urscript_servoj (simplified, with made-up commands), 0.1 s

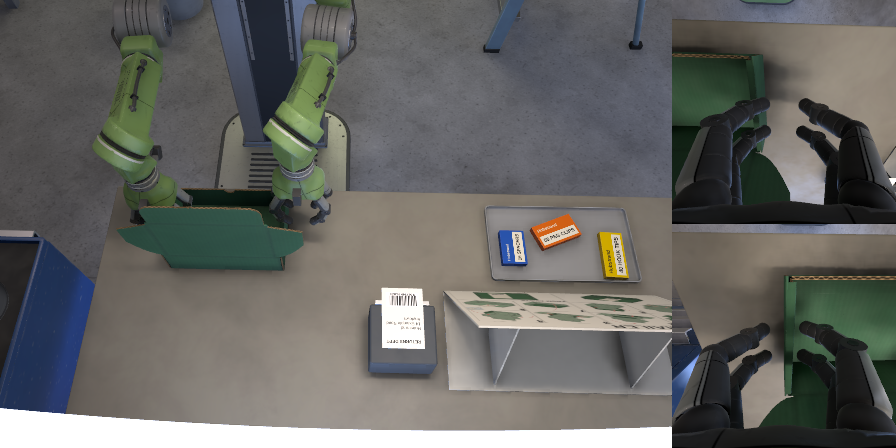R joints -6 3 50 50 45 -125 -41, 560 -144 882, 3 3 -100, -3 100 3, 32, tips 18 -23 147, 18 25 148, -18 23 146, -18 -23 146. L joints -8 8 40 64 124 143 42, 555 128 920, 3 0 -100, 0 100 0, 31, tips 19 23 147, 18 -24 147, -18 -23 146, -18 24 147. Torso joints 757. Base. Camera 1077 210 1898, -45 -1 -89, -2 100 0
right: servoj([-0.1006, 0.0502, 0.8772, 0.8658, 0.7914, -2.1844, -0.7238])
right: rq_move(190)
right: set_thumb([0.018, -0.023, 0.147])
right: set_index([0.018, 0.025, 0.148])
right: set_middle([-0.018, 0.023, 0.146])
right: set_ring([-0.018, -0.023, 0.146])
left: servoj([-0.1458, 0.1355, 0.7041, 1.1219, 2.1610, 2.4943, 0.7374])
left: rq_move(192)
left: set_thumb([0.019, 0.023, 0.147])
left: set_index([0.018, -0.024, 0.147])
left: set_middle([-0.018, -0.023, 0.146])
left: set_ring([-0.018, 0.024, 0.147])
set_torso([0.757])
set_base([0.000, 0.000, 0.0000])

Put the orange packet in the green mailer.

right: servoj([-0.1039, 0.0334, 0.8869, 0.8810, 0.7875, -2.1858, -0.7208])
right: rq_move(192)
right: set_index([0.018, 0.024, 0.147])
right: set_middle([-0.018, 0.024, 0.146])
left: servoj([-0.1465, 0.1248, 0.7123, 1.1291, 2.1566, 2.4995, 0.7336])
left: rq_move(191)
left: set_thumb([0.019, 0.023, 0.146])
left: set_middle([-0.018, -0.023, 0.147])
set_base([0.000, 0.000, 0.0002])
